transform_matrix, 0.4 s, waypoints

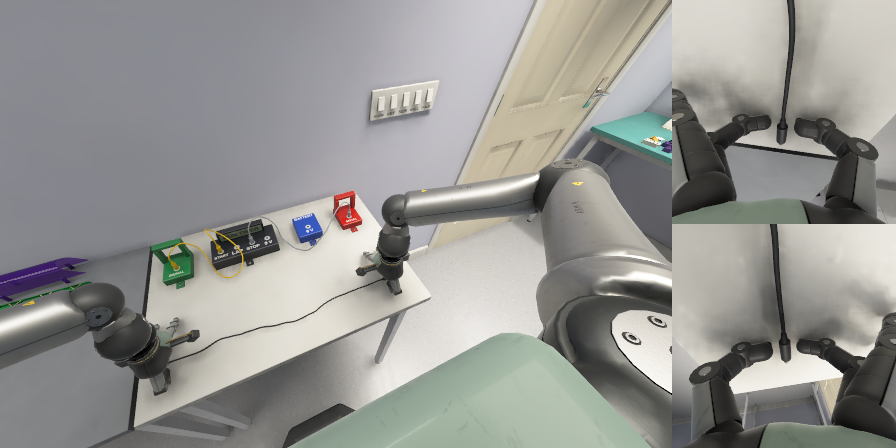R 431 -334 799, 9 -13 -99, 99 -3 10, 24, tips 0 -21 125, 23 102 129, 0 21 130, -23 102 129. L 436 289 799, 10 15 -98, -99 1 -10, 23, tips 0 20 125, 23 -103 129, 0 -21 130, -23 -100 131. Base. Camera 122 -31 1480, 63 -27 -73, -39 -92 0
right matrix: 0.045 0.995 0.094 0.431 0.990 -0.032 -0.135 -0.334 -0.131 0.099 -0.986 0.799; gripper: 0.024; thumb: 0.000 -0.021 0.125; index: 0.023 0.102 0.129; middle: 0.000 0.021 0.130; ring: -0.023 0.102 0.129
left matrix: 0.008 -0.995 0.100 0.436 -0.988 0.008 0.154 0.289 -0.154 -0.100 -0.983 0.799; gripper: 0.023; thumb: 0.000 0.020 0.125; index: 0.023 -0.103 0.129; middle: 0.000 -0.021 0.130; ring: -0.023 -0.100 0.131
base: 0.000 0.000 0.000

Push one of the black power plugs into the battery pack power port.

right matrix: 0.048 0.994 0.097 0.433 0.990 -0.035 -0.133 -0.332 -0.129 0.102 -0.986 0.796; gripper: 0.016; thumb: 0.000 -0.018 0.129; middle: 0.000 0.014 0.130
left matrix: 0.008 -0.995 0.101 0.438 -0.988 0.008 0.154 0.287 -0.154 -0.101 -0.983 0.795; gripper: 0.015; thumb: 0.000 0.018 0.129; index: 0.023 -0.102 0.129; middle: 0.000 -0.015 0.130; ring: -0.023 -0.103 0.128
